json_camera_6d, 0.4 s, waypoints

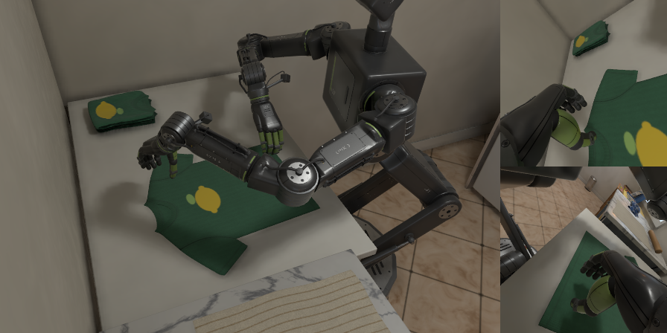R 65 -71 1353, -2 75 66, 42 60 -68, 52, tips 15 13 124, 21 80 125, 4 80 125, -12 81 122, -27 83 109. L -235 4 1187, -2 75 66, 72 47 -51, 52, tips 15 -14 124, 21 -80 126, 4 -80 125, -12 -81 122, -27 -83 109. Base. Camera 899, 2 -75 -66
{"right": {"position": [0.065, -0.071, 1.353], "rotation": [0.906, -0.267, 0.328, 0.423, 0.601, -0.678], "gripper": 0.052, "thumb": [0.015, 0.013, 0.124], "index": [0.021, 0.080, 0.125], "middle": [0.004, 0.080, 0.125], "ring": [-0.012, 0.081, 0.122], "little": [-0.027, 0.083, 0.109]}, "left": {"position": [-0.235, 0.004, 1.187], "rotation": [0.689, -0.466, 0.554, 0.724, 0.468, -0.507], "gripper": 0.052, "thumb": [0.015, -0.014, 0.124], "index": [0.021, -0.080, 0.126], "middle": [0.004, -0.080, 0.125], "ring": [-0.012, -0.081, 0.122], "little": [-0.027, -0.083, 0.109]}, "base": [0.000, 0.000, 0.000]}

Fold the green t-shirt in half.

{"right": {"position": [0.066, -0.049, 1.373], "rotation": [0.900, -0.271, 0.342, 0.436, 0.594, -0.676], "gripper": 0.052, "thumb": [0.015, 0.014, 0.124], "index": [0.021, 0.080, 0.125], "middle": [0.004, 0.080, 0.125], "ring": [-0.012, 0.081, 0.122], "little": [-0.027, 0.083, 0.109]}, "left": {"position": [-0.266, 0.049, 1.250], "rotation": [0.900, -0.270, 0.344, 0.436, 0.602, -0.669], "gripper": 0.052, "thumb": [0.015, -0.013, 0.124], "index": [0.021, -0.080, 0.126], "middle": [0.004, -0.080, 0.125], "ring": [-0.012, -0.081, 0.122], "little": [-0.027, -0.083, 0.109]}, "base": [0.000, 0.000, 0.000]}
